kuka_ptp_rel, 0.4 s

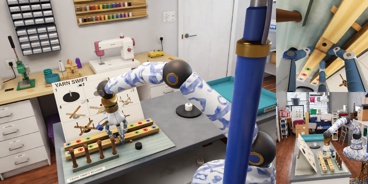R joints -51 43 -1 71 -5 70 41, 425 407 37, 3 -12 -99, 98 21 0, 41, tips 0 -34 146, 22 14 146, -22 14 146. Torso joints 466. Base. Camera -421 426 641, 90 -13 -42, -18 -98 -8

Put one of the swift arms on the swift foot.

PTP_REL {A1 2.61, A2 -3.34, A3 1.13, A4 -0.78, A5 2.28, A6 3.17, A7 -2.38}
GRIP(12.6)
SET_thumb({thumb_x 0.0, thumb_y 17.1, thumb_z -8.3})
SET_index({index_x -13.6, index_y -10.6, index_z -8.8})
SET_middle({middle_x 12.6, middle_y -8.6, middle_z -7.1})
